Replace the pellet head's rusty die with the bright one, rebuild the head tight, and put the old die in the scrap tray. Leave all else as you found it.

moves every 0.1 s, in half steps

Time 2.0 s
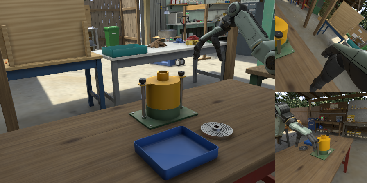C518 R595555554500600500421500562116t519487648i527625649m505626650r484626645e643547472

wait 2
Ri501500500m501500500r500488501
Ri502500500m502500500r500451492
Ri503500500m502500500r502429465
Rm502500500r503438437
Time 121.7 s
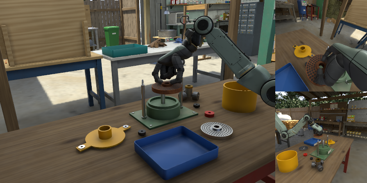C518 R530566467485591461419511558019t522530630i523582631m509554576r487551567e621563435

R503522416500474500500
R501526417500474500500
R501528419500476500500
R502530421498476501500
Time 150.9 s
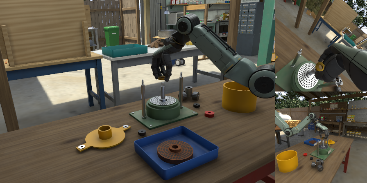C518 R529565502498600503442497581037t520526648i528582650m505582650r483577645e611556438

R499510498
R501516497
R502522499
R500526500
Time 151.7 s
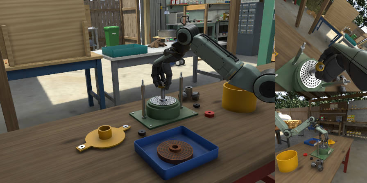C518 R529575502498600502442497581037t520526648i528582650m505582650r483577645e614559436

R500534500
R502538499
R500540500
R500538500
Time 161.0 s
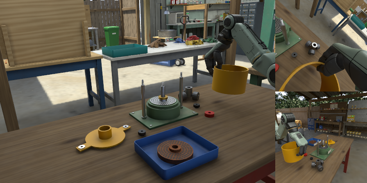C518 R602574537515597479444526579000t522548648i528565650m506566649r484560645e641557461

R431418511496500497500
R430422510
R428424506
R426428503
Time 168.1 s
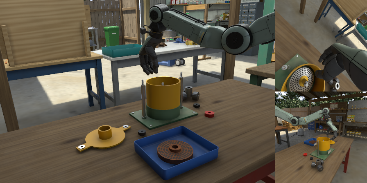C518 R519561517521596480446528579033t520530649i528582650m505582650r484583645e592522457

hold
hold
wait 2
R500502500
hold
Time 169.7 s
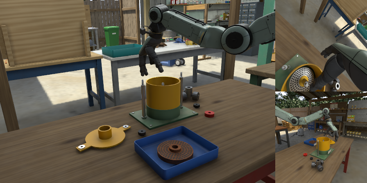C518 R519562517521596480446528579116t519488648i531625649m508624650r486548584e592522457

Rr500500495
hold
hold
Rt500504501i500499500m500499500
R506498503t500508501i500494501m500496500
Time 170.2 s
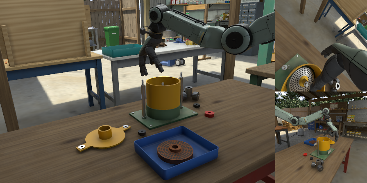C518 R519562517521596480446528579116t519488648i531625649m508626650r486549580e592522457

R515494510501500502500t500511501i500491501m500492500
R530492520502500503500t500511500i500489500m500490500
R545494527505500504500t500511500i500490500m500489500
R561500539505500504500t500511500i500490500m500489500
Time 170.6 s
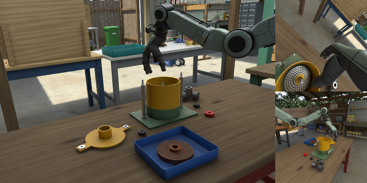C518 R525561521519597482445525580093t520501649i530612650m508615650r486549580e596527458

R572506547506500506500t500511500i500490500m500489500
R579514550507500508500i500489500m500489500
R580524549508500509500t500505500i500496500m500490500
R578532548509500509500t500503500i500496500m500495500
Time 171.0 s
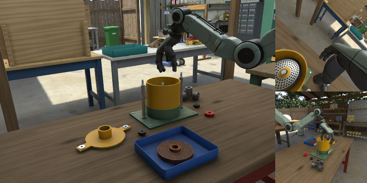C518 R542564533513598488444517581070t520512649i530600650m508601650r486549580e609538461

R574538546509500509500t500499500i500499500m501500500
R571544545509500509500t500509500i500494500m500497500r500500499
R570550543508500509500t500501500i500499500m500499500r501500500
R566554541508500509500t500506500i500497500m500496500
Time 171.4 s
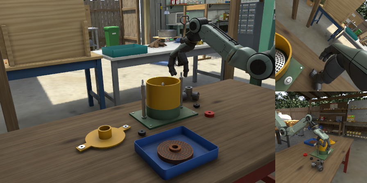C518 R557573543505600494443508582061t520517649i530597650m508598650r486549579e622548461

R560554537508500507500t500497500i500501500m500499500r500500501
R549548530507500505500
R538540522505500504500m500501500
R524528514t500499500
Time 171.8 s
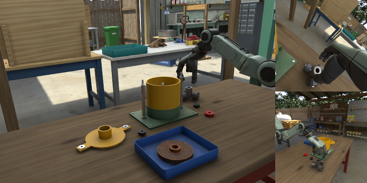C518 R568583550501600499442501582063t520515649i530597650m508597650r486549580e631554459

R514518508
R505508504
hold
R500498500501500502500
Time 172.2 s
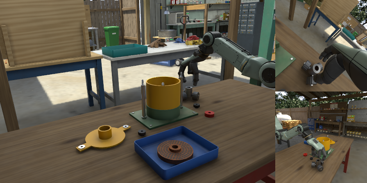C518 R570587552501600499442501582064t520515649i530597650m508598650r486549580e632555459

hold
R500500500
hold
hold
R500504500t500504500i500496500m500497500
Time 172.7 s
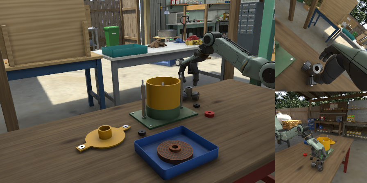C518 R570587552500600500442500582064t520515649i530597650m508598650r486549580e632555459

R500510500t500505500i500495500m500495500
R500522500t500505500i500495500
R500530500t500504500i500495500m500495500
R499532498t500504500i500494500m500495500
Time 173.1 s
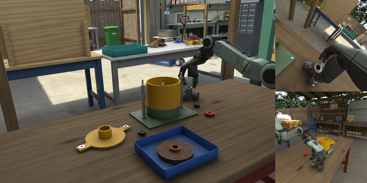C518 R570591552500600500442500582054t520520649i530592650m508593650r486549580e633556458

R499530498t500504500i500494500m500495500
R500524500t500504500i500494500m500495500
R500514500t500504500i500494500m500495500
Rt500504500i500494500m500495500
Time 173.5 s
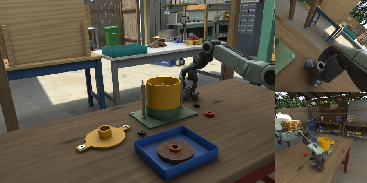C518 R570596552500600500442500582042t520524649i530584650m508586650r486549580e633557457

Rt499504500i500494500m500495500
Rt499505500i500494500m500495500
R502502499t500505499i500499499m500495500
Rt500500499m500495500
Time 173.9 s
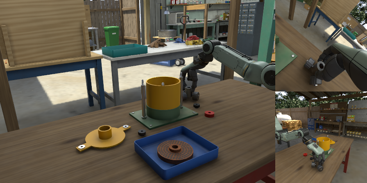C518 R570596552500600500442500582034t519528649i531580651m508581650r486549580e633557457

Rt500508498i499493498m500497499r500500499
Rt502523495i498485497m499491497r500500497
Rt504537488i498479494m499484493r500500496
Rt505540486i497478493m499482493
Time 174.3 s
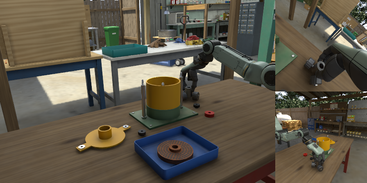C518 R570596552500600500442500582031t519529648i531579650m508580650r486549578e633557457

Ri497477492m499482492r500500497
Rr500500497
Rr500500497
Rr500501497
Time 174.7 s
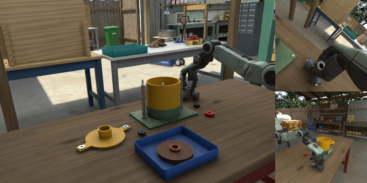C518 R570596551500600500442500581030t519531648i532578650m507580649r486549574e633557457

Rr500501497
hold
Rr500501497
hold
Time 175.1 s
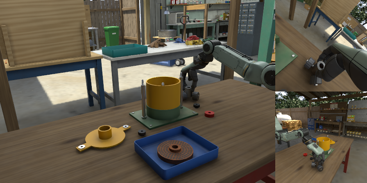C518 R570596551500600500442500581030t519531648i532578650m507580649r486550570e633557457

R501500502
R501496502r500501498
R500490500
R500482500
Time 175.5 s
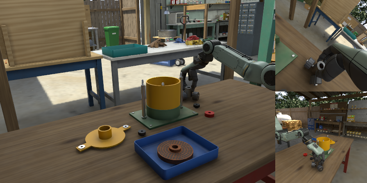C518 R570596551500600499442500581030t519531648i532578650m507580649r486551568e633557457

R500468500
R498452501
R494430501503500501500
R489410497
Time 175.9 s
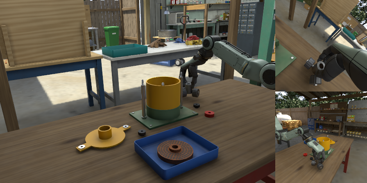C518 R570589552500600499442500582029t519531648i532578650m507580649r486551567e632556458

R479400496
R472400495
R465404490
R457406485
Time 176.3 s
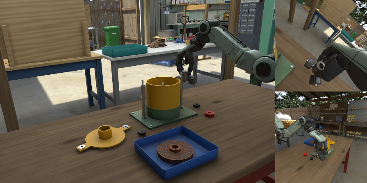C518 R564570551500600500442500582029t519531648i532578650m507580649r486551567e627549463

R450410480
R447416475
R440422467
R438432459
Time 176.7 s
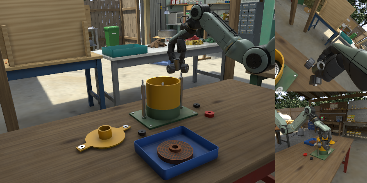C518 R551554545500600500442500582029t519531648i532578650m507580649r486551567e617541465

R438442447
R440452438
R446464429
R451476422
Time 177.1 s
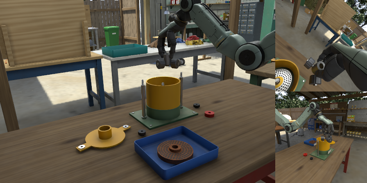C518 R538545532500600500442500582029t519531648i532578650m507580649r486551567e608538460

R462490416
R470498414
R481506417
R489512424
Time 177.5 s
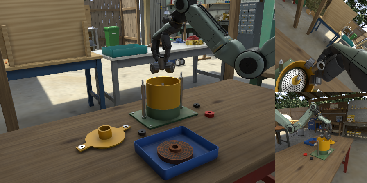C518 R531546516500600500442500582029t519531648i532578650m507580649r486551567e604543450

R497512437
R501508453
R504502470
R504498482
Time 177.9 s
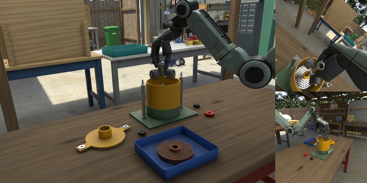C518 R529551503500600500442500582029t520530649i532578650m507579649r486551567e605549443

R502492492
R503490496
hold
hold
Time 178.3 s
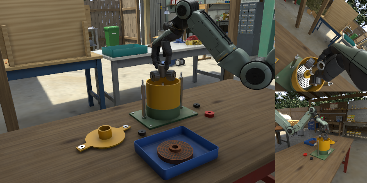C518 R530552502500600500442500582029t520531648i532578650m507580649r486551567e605549442

Ri495477492m501482492
hold
hold
hold
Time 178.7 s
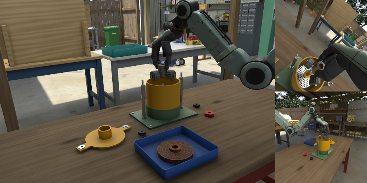C518 R530552502500600500442500582030t520530649i531578650m508580649r486551567e605549442

hold
R505486497
hold
R503486498
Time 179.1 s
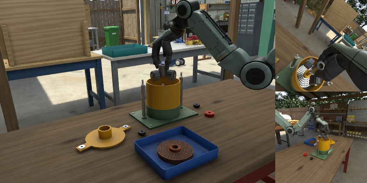C518 R530552502500600500442500582030t520530649i531578650m508580649r486551567e605549442

hold
hold
R501492497
R501496497
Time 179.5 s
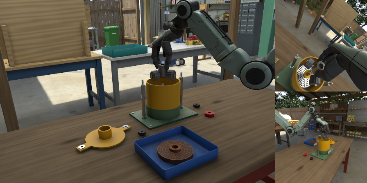C518 R530552502500600500442500582030t520530649i531578650m508580649r486551567e605549442

R502504499
R502512499
R502522499
R502526499
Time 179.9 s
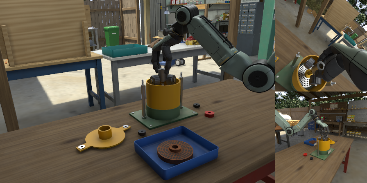C518 R529558502500600500442500582030t520530649i531578650m508580649r486551567e607552441

R503526498
R503528498
R503530498
R502530499
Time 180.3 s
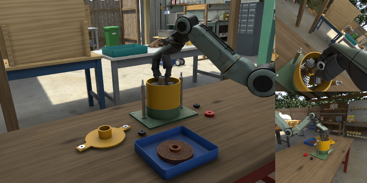C518 R530567502500600500442500582030t520530649i531578650m508579649r486551567e610555439

R502530499
R502526499
R503522498
R503514498
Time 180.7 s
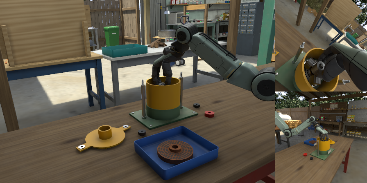C518 R530575502500600499442501582030t520530649i531578650m508579649r486551567e613558437

R502504499
R502498499
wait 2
R502494499
Rt503540485m499483493
hold
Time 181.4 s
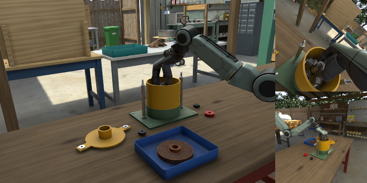C518 R530577502500600500442500582030t520530649i531578650m508579649r486551567e614559436

hold
R502502499t502521495i498488497m500491497
Rt501500500i501500500m501500500
Rt500499500i500501500
Rm500501500
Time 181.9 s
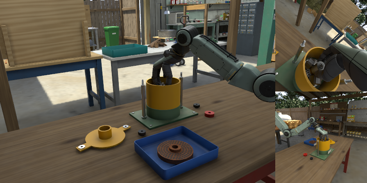C518 R530577502500600500442500582033t520528649i532579651m508581650r486551567e614559436

Rt500500499i499501500
Rm500501500
Rt500496500i500505500m500505500r500500501
R502500499t500494500i500510499m500510500r500498506
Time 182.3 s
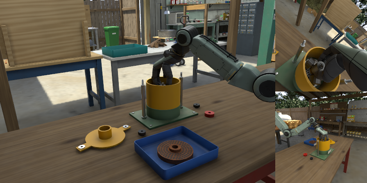C518 R530577502500600500442500582037t520527648i531582651m508583650r486551568e614559436

R500490500t500492500i500513499m500513500r500499506
R500478500t500492500i500511499m500512500r500499506
R500460500t500491500i500510500m500510500r500499506
R500448500t500492500i500507500m500507500r500499505
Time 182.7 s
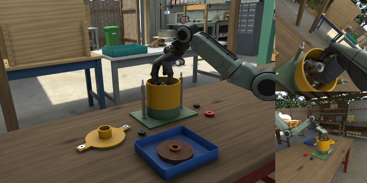C518 R530572502500600500442500582060t520517648i531596650m508597650r486550575e613557437

R500448500m500504500r500499504
R502456499m500501500r500499502
R510466490
R524474477500498500500r500500501
